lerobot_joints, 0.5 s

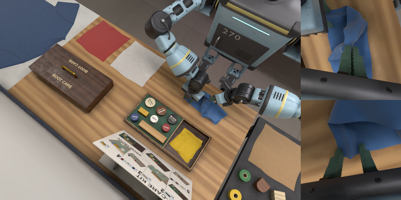R joints 108 18 -118 105 -99 63 -79, 399 -61 13, 0 0 -100, 20 98 0, 32. L joints 110 35 -112 120 87 -47 -42, 363 46 85, -7 -41 -91, -83 53 -18, 2. Torso joints 465. Base. Camera 926 -31 969, -37 -19 -91, -56 82 6
{"right_j1.pos": 108.4, "right_j2.pos": 18.3, "right_j3.pos": -118.4, "right_j4.pos": 105.4, "right_j5.pos": -99.1, "right_j6.pos": 62.6, "right_j7.pos": -79.2, "right_grip.pos": 29, "left_j1.pos": 110.2, "left_j2.pos": 34.6, "left_j3.pos": -112.1, "left_j4.pos": 119.8, "left_j5.pos": 87.4, "left_j6.pos": -47.1, "left_j7.pos": -41.8, "left_grip.pos": 2, "t1.pos": 465.1, "forward.pos": 0.0, "left.pos": 0.0, "turn_left.pos": 0.0}

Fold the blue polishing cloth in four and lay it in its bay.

{"right_j1.pos": 108.1, "right_j2.pos": 18.4, "right_j3.pos": -118.6, "right_j4.pos": 105.2, "right_j5.pos": -99.1, "right_j6.pos": 62.3, "right_j7.pos": -79.4, "right_grip.pos": 23, "left_j1.pos": 110.2, "left_j2.pos": 34.6, "left_j3.pos": -112.0, "left_j4.pos": 119.8, "left_j5.pos": 87.5, "left_j6.pos": -47.1, "left_j7.pos": -41.9, "left_grip.pos": 5, "t1.pos": 464.9, "forward.pos": 0.0, "left.pos": 0.0, "turn_left.pos": 0.0}
